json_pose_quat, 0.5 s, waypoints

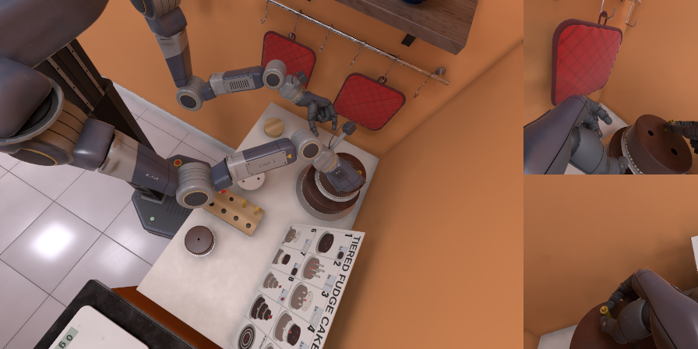R 738 25 210, 52 52 -68, 71 -70 1, 4, tips 15 33 124, 16 61 125, 7 45 63, -11 43 56, -22 42 51. L 614 149 217, 53 -63 -56, -76 -65 0, 35, tips 15 -12 125, 15 -82 125, 6 -43 74, -10 -40 66, -21 -39 59. Base. Camera 461 -346 851, -1 40 -92, 96 25 10
{"right": {"position": [0.738, 0.025, 0.210], "rotation": [0.151, -0.846, -0.354, -0.368], "gripper": 0.004, "thumb": [0.015, 0.033, 0.124], "index": [0.016, 0.061, 0.125], "middle": [0.007, 0.045, 0.063], "ring": [-0.011, 0.043, 0.056], "little": [-0.022, 0.042, 0.051]}, "left": {"position": [0.614, 0.149, 0.217], "rotation": [0.199, 0.801, -0.370, 0.425], "gripper": 0.035, "thumb": [0.015, -0.012, 0.125], "index": [0.015, -0.082, 0.125], "middle": [0.006, -0.043, 0.074], "ring": [-0.010, -0.040, 0.066], "little": [-0.021, -0.039, 0.059]}, "base": [0.000, 0.000, 0.000]}

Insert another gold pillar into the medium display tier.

{"right": {"rotation": [0.146, -0.851, -0.350, -0.365], "gripper": 0.014, "thumb": [0.015, 0.026, 0.124], "index": [0.015, 0.068, 0.125], "middle": [0.007, 0.043, 0.072], "ring": [-0.010, 0.042, 0.062], "little": [-0.022, 0.040, 0.055]}, "left": {"index": [0.015, -0.081, 0.125], "middle": [0.006, -0.043, 0.075]}}
